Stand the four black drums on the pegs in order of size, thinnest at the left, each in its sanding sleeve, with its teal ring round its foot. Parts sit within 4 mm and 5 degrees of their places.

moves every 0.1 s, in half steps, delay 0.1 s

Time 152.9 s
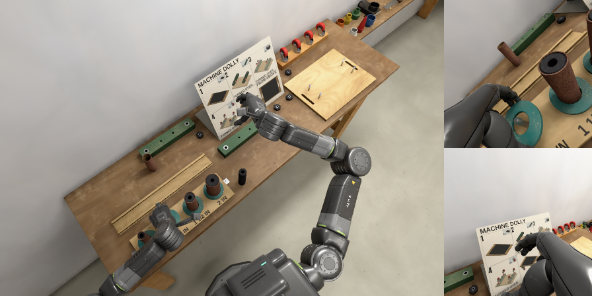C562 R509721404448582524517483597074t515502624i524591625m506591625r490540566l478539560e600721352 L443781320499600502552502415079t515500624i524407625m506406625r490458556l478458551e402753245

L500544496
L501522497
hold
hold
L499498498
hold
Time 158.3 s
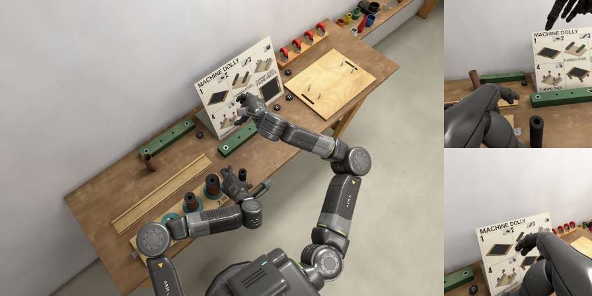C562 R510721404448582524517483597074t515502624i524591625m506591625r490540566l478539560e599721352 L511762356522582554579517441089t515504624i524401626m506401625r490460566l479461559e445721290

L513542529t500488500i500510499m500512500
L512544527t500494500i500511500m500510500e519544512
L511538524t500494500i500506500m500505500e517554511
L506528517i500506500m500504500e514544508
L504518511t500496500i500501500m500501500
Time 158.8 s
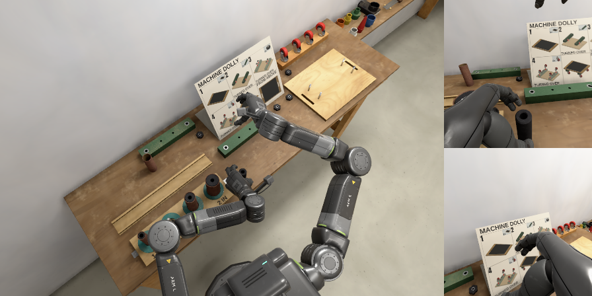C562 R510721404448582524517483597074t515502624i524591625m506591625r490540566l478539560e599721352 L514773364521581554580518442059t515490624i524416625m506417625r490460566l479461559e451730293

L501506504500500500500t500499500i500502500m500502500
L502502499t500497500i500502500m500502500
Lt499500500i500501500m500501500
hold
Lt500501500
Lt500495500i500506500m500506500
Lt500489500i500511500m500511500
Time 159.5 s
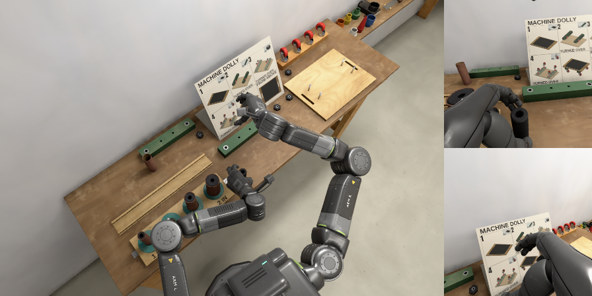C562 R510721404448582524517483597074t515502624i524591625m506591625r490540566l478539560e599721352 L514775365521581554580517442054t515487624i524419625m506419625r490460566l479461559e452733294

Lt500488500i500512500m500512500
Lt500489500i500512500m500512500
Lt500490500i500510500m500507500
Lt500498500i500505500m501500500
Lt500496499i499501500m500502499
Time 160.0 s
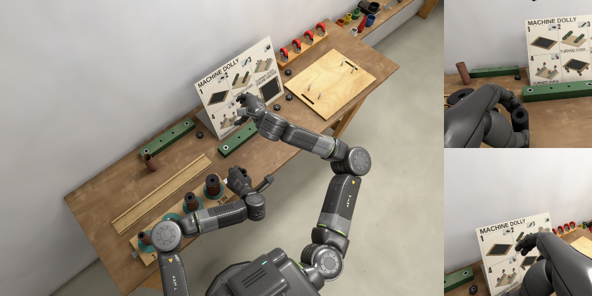C562 R510721404448582524517483597074t515502624i524591625m506591625r490540566l478539560e599721352 L514775365521581554580517442027t515475625i524433626m506433626r490460566l479461559e452733294

Lt501491497i499503498m500505498r500500497l500500498
Ll501500497
Lr500500497
L499484496t501490498i499506499m500507498r500500497l501499497
L499464496r500500497
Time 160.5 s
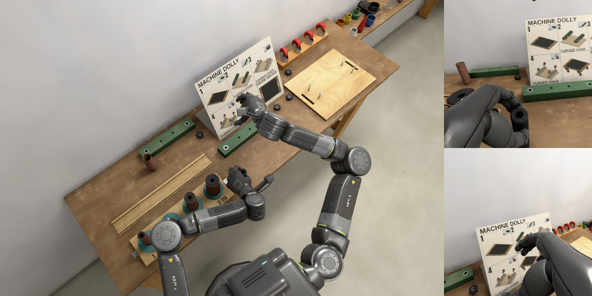C562 R510721404448582524517483597074t515502624i524591625m506591625r490540566l478539560e599721352 L514775365521581554580517442026t515474624i524433625m506433625r490460563l479461557e452733293

L495434493500502500500t501489498r500500497l500500498
L489408487500506500500r500500497l500500498
L480392475500510500500t501486497l500499498e464428477
L469392463500514500500t501485497i499506499m499507498r500499497l500499498e453416466
L457402448500516500500t501485496m499508497l500499498e438440459
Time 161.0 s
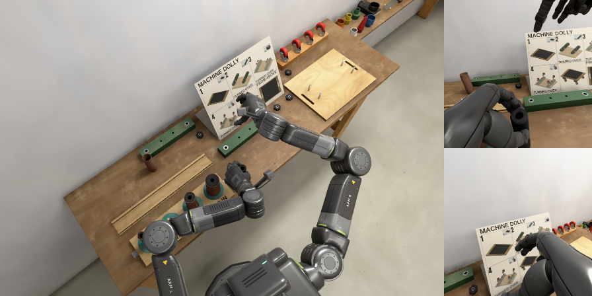C562 R510721404448582524517483597074t515502624i524591625m506591625r490540566l478539560e599721352 L512759363523582553578517439025t515474624i524435625m507434625r490460559l479460553e448723291

L446414437500516500500i499507498e425468454
L437428430498518501500r500499499l500499499
L429440424498518501500
L422456423498518501500
L416468420500518500500r499498499
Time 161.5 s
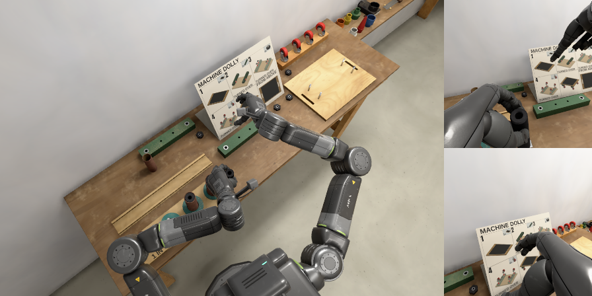C562 R509721404448582524517483597074t515502624i524591625m506591625r490540566l478539560e600721352 L499739348530582549568517429025t515474624i524435625m506434625r490459556l478458551e428712278

L411480423498520501500
L406488427497520499500
L401498435497518499500
L399508442498518501500
L395518450498518501500
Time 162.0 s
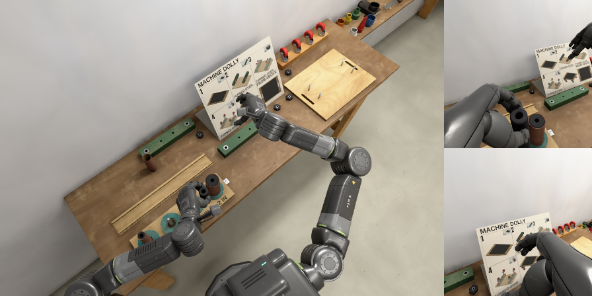C562 R509721404448582524517483597074t515502624i524591625m506591625r490540566l478539560e600721352 L477734330538582542556516419024t515474624i524435625m506434625r490457556l478458551e405717252

L393526459500518500500
L392534470500516500500
L395544482498514501500
L412548488498512501500
L438548494500508500500
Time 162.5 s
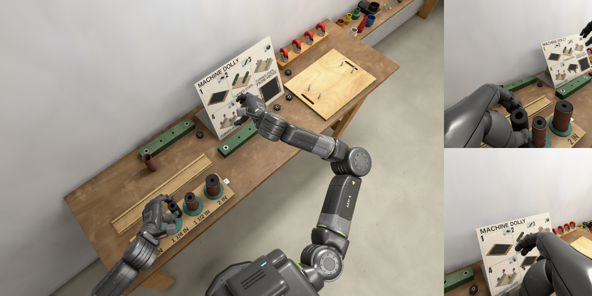C562 R509721403448582524517483597074t515502624i524591625m506591625r490540566l478539560e600721352 L451742321543583536544516411024t515474624i524435625m506434625r490457556l478458551e394730222

L464536496
L485518499501502502500
hold
hold
hold
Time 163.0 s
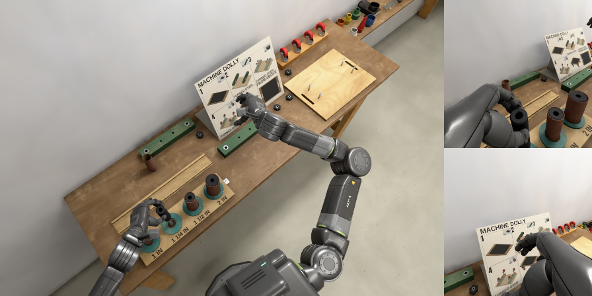C562 R509721404448582524517483597074t515502624i524591625m506591625r490540566l478539560e600721352 L442750320544583534540516410024t515474624i524435625m506434625r490457556l478458551e394735214

hold
hold
L503496497
hold
hold
L502498499
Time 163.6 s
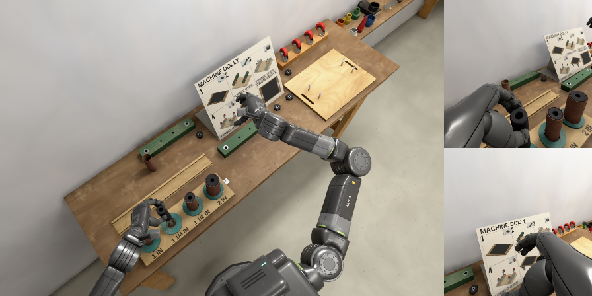C562 R509721404448582524517483597074t515502624i524591625m506591625r490540566l478539560e600721352 L442749320544583534540516410024t515474624i524435625m506434625r490457556l478458551e394735214

hold
hold
L504506499496500501500
L506514500494500502500
L506518500494500502500
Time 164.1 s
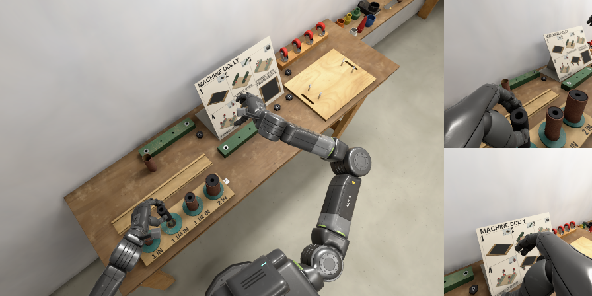C562 R509721403448582524517483597074t515502624i524591625m506591625r490540566l478539560e600721352 L443751320544584532540515409024t515474624i524435625m506434625r490457556l478458551e394735215

L504520499
L501524497
L500530496
L500546496
L501558497
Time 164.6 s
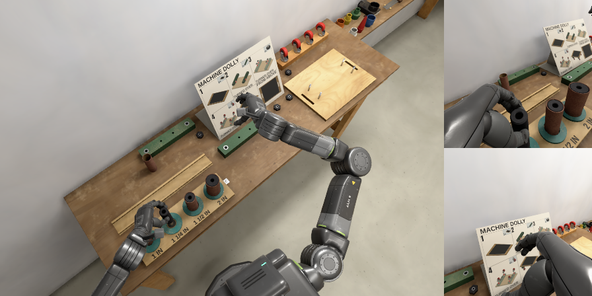C562 R509721404448582524517483597074t515502624i524591625m506591625r490540566l478539560e600721352 L443757320543585531539513409025t515474624i524435625m506434625r490457556l478458551e394737215

L501560497
L501550497e500516494
Re502496499 L501534497e500508496
L499522498
L502508499
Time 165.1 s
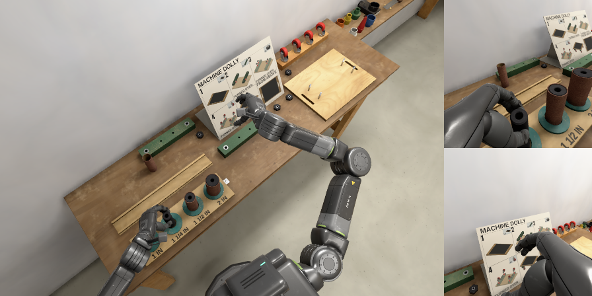C562 R509721404448582524517483597074t515502624i524591625m506591625r490540566l478539560e600721352 L443770320543585531539513409025t515475624i524435625m506434625r490457556l478458551e394742213

hold
hold
hold
Lt500492498i500503499m500504499
L501500497t500499500i500500501m500500501
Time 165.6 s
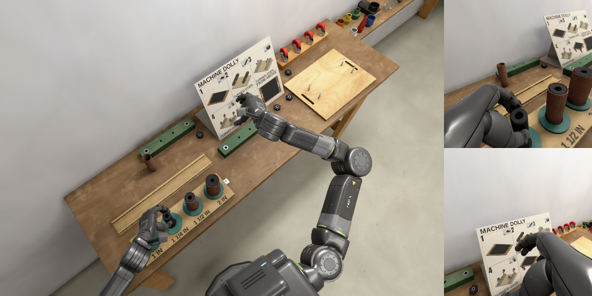C562 R509721403448582524517483597074t515502624i524591625m506591625r490540566l478539560e600721352 L443770320543585531540514409025t515475624i524435625m506434625r490457556l478458551e394742213

L501498497t500501500i500499500m500499500
L501496497t500501500i500498500m500498500
L502484499t500502499i500498499m500498499
L500466500t500502500i500497500m500497500
L496440506502496499500t500508500i500491500m500491500r500502504l500501503
L489424517502492499500t500512500i500486500m500487500r500501504
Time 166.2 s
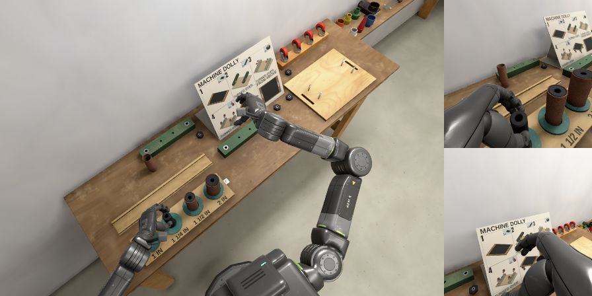C562 R509721404448582524517483597074t515502624i524591625m506591625r490540566l478539560e600721352 L443768320543585531540513409031t515478624i524432625m506431625r490457556l478458551e394741214

L476426539502486499500t500512500i500487500m500487500r500502507l501502506
L462440564502480499500t500507500r500500504l500501503
L451464580504474499500r500500503l500500503
L448482588506472498500r500500502l500500502e508492567
L446500589506470498500m501500500r500500502
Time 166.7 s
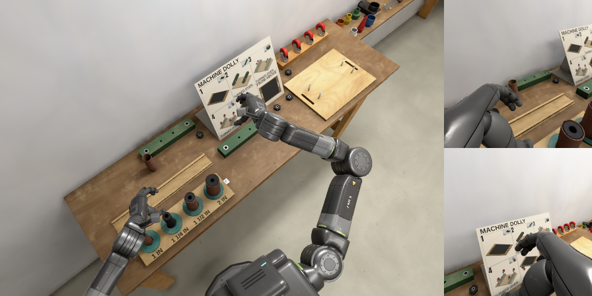C562 R509721404448582524517483597074t515502624i524591625m506591625r490540566l478539560e600721352 L436753332539584538551514415059t515490624i524417625m506416625r490459563l478460557e394736224

L446508589506470500500r500500502
L446518589504470500500l501500501
L446522589504470500500r500501501
L446526589504472499500r500501501
L450528583504476499500l500501501
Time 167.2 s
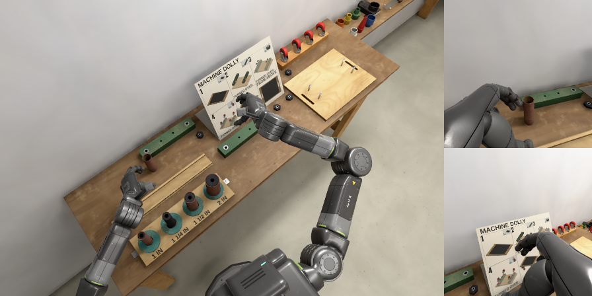C562 R509721404448582524517483597074t515502624i524591625m506591625r490540566l478539560e600721352 L422755356530582549571516431059t515491624i524417625m507416625r490459565l479460559e398738242

L459526567504482500500
L467522549504488500500
L482512526
hold
L499498498
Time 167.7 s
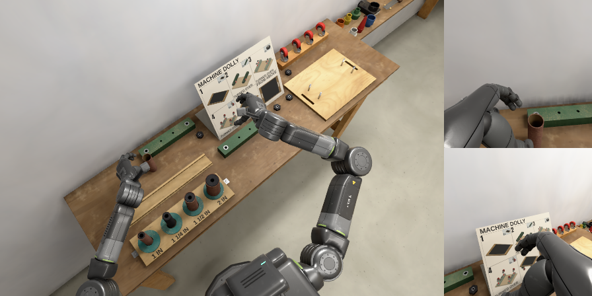C562 R510721404448582524517483597074t515502624i524591625m506591625r490540566l478539560e600721352 L413761372524580555579517441059t515491624i524417625m507416625r490460566l478461560e404740254

L499498496500498500500
hold
hold
L503512507
L507528519
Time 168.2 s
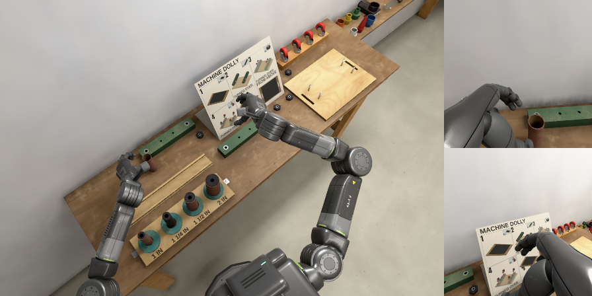C562 R510721404448582524517483597074t515502624i524591625m506591625r490540566l478539560e600721352 L412761372523580555580517442059t515491624i524417625m507416625r490460566l478461560e404740254

L512544525
L511544528
L512542525
L509538524
L509528518
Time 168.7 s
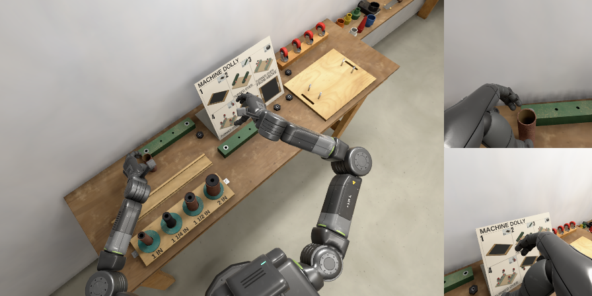C562 R510721404448582524517483597074t515502624i524591625m506591625r490540566l478539560e600721352 L415772379523580555580517442059t515491624i524417625m507416625r490460566l478461560e408745259

L507518512
L501506504
L500500500
hold
hold
Lt500494500i500506500m500506500
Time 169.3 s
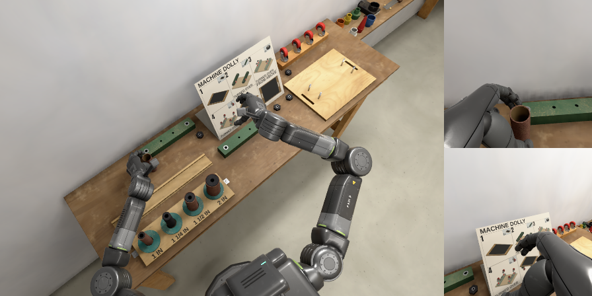C562 R510721404448582524517483597074t515502624i524591625m506591625r490540566l478539560e600721352 L416775381523580555580517442059t515491624i524417625m507416625r490460566l478461560e410747262

Lt500488500i500511500m500511500
Lt500488500i500512500m500512500
Lt500489500i500512500m500513500
Lt500490500i500505500m500508500
Lt500498500i499500500m500506500
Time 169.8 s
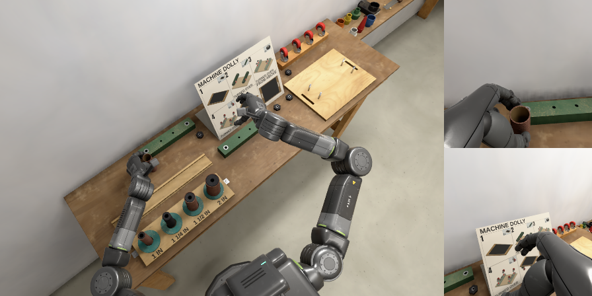C562 R510721404448582524517483597074t515502624i524591625m506591625r490540566l478539560e600721352 L416775381523580555580517442033t515478625i524430626m507430626r490460566l478461560e410747262

Li499502499m499501499
Lt501494498i499505499m499504498r500500498l501499498
Lt501489497i500506498m499505497r500500497
Li500505499l501499497
L500488496t500488497i500506499m500506498r500500497
